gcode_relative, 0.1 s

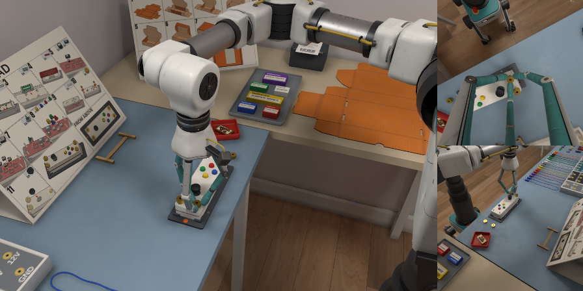R 472 41 851, 0 0 -100, 80 60 0, 14, tips 0 -13 199, 13 7 199, -11 7 199. Base. Camera 197 564 1470, 31 -72 -62, -92 -40 1

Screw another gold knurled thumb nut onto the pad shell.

G91 G1 X0.0 Y0.0 Z0.0 A-0.2 B0.0 C-12.9 S0.0
M100 (thumb) 0.0 1.2 -0.5
M100 (index) -2.1 -0.7 -1.1
M100 (middle) 1.9 -0.7 -1.1
